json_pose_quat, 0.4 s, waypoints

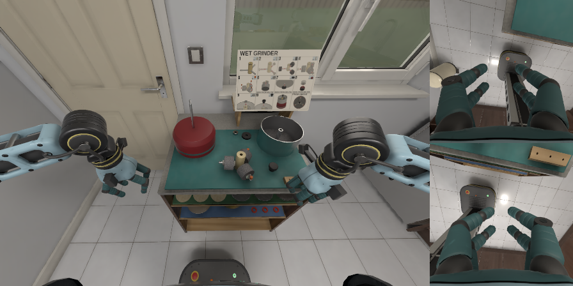R 302 -255 1041, 0 -1 -100, 18 -98 1, 21, tips 19 -19 131, 19 18 131, -19 18 131, -19 -18 131. L 335 244 1037, 0 0 -100, 18 -98 0, 44, tips 19 30 131, 19 -30 131, -19 -31 131, -19 30 131. Base. Camera 130 1 1444, 68 -1 -73, -1 -100 0
{"right": {"position": [0.302, -0.255, 1.041], "rotation": [0.006, 0.996, 0.091, 0.000], "gripper": 0.021, "thumb": [0.019, -0.019, 0.131], "index": [0.019, 0.018, 0.131], "middle": [-0.019, 0.018, 0.131], "ring": [-0.019, -0.018, 0.131]}, "left": {"position": [0.335, 0.244, 1.037], "rotation": [0.002, 0.996, 0.089, 0.000], "gripper": 0.044, "thumb": [0.019, 0.030, 0.131], "index": [0.019, -0.030, 0.131], "middle": [-0.019, -0.031, 0.131], "ring": [-0.019, 0.030, 0.131]}, "base": [0.000, 0.000, 0.000]}

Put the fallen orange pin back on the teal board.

{"right": {"position": [0.303, -0.255, 1.040], "rotation": [0.007, 0.996, 0.090, 0.000], "gripper": 0.020, "middle": [-0.019, 0.019, 0.131]}, "left": {"position": [0.336, 0.243, 1.037], "rotation": [0.001, 0.996, 0.089, -0.001], "gripper": 0.045, "thumb": [0.019, 0.031, 0.131]}, "base": [-0.071, 0.031, 0.000]}
